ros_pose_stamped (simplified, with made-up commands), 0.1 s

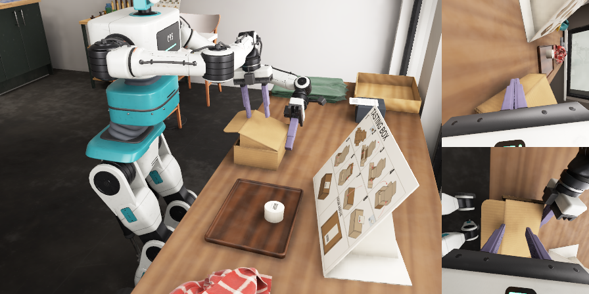R 430 79 136, 17 -2 -99, 98 -13 17, 57. L 548 56 30, -10 -78 -61, -8 -61 79, 0. Base. Camera 608 -1210 685, -21 86 -47, 97 23 -1
right_pose: {position: {x: 0.4305, y: 0.0788, z: 0.1358}, orientation: {x: 0.750, y: 0.656, z: 0.057, w: 0.061}}
right_gripper: {position: 0.0570}
left_pose: {position: {x: 0.5484, y: 0.0556, z: 0.0304}, orientation: {x: 0.896, y: -0.060, z: -0.028, w: 0.439}}
left_gripper: {position: 0.0000}
base: {forward: 0.0000, left: 0.0000, turn_left: 0.000}

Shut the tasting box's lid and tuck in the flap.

right_pose: {position: {x: 0.4334, y: 0.0786, z: 0.1329}, orientation: {x: 0.752, y: 0.657, z: 0.036, w: 0.041}}
right_gripper: {position: 0.0566}
left_pose: {position: {x: 0.5475, y: 0.0557, z: 0.0299}, orientation: {x: 0.896, y: -0.060, z: -0.029, w: 0.438}}
left_gripper: {position: 0.0050}
